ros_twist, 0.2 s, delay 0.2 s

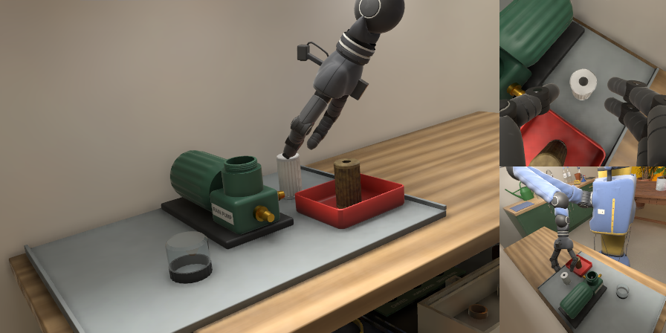R 781 -90 121, 56 11 -82, 20 -98 0, 62, tips 0 -43 177, 15 42 178, -15 42 178. Base. Camera 284 685 350, 60 -75 -28, -80 -60 -11

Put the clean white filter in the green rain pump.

twist: {linear: {x: 0.032, y: 0.008, z: -0.048}, angular: {x: 0.01, y: -0.03, z: -0.05}}
gripper: {position: 0.052}
thumb: {thumb_x: 0.000, thumb_y: 0.009, thumb_z: -0.005}
index: {index_x: 0.000, index_y: 0.000, index_z: 0.000}
middle: {middle_x: 0.000, middle_y: -0.005, middle_z: -0.002}
cmd_vel: {linear: {x: 0.000, y: 0.000}, angular: {z: 0.00}}
